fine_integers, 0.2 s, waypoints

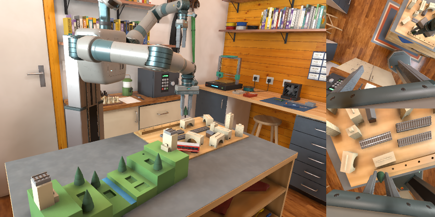R 537 60 68, 1 0 -100, -84 -55 -1, 28. L 388 401 435, 0 0 -100, 0 -100 0, 128. Base. Camera 835 -1153 470, -32 90 -29, 94 35 4
53700,5969,6794,-27580,14936,-49,2817,38776,40083,43477,31394,-6,-4,12800,0,0,0

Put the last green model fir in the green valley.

53627,2123,9337,-27072,16004,-3,82,38777,40078,43478,31388,-6,5,12800,-10,-1,1
